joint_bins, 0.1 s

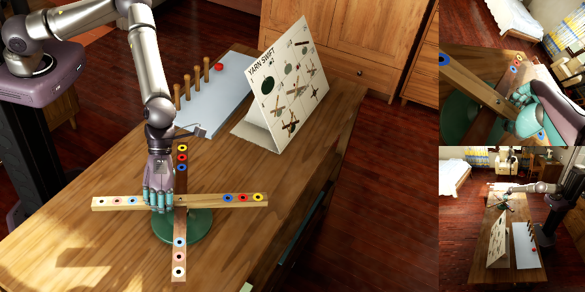R joints -18 72 -62 84 47 31 26, 602 -268 87, -4 -2 -100, 35 -94 1, 26, tips 15 25 124, 21 66 125, 4 67 126, -12 67 121, -27 62 109. Torso joints 696. Camera 929 -912 979, -20 69 -69, 96 29 2

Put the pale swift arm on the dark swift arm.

128 128 128 128 128 128 128 28 128 129 128 128 128 128 128 128 128 128 128 128 128 128 128 128
